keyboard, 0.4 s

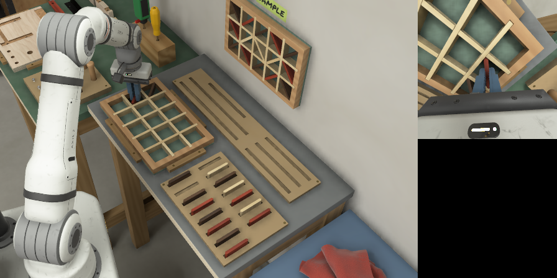R -222 1029 1084, 0 100 -1, -98 0 17, 7. Camera 1049, 0 75 66, 100 0 0

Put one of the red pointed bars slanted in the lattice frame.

> f5 z13
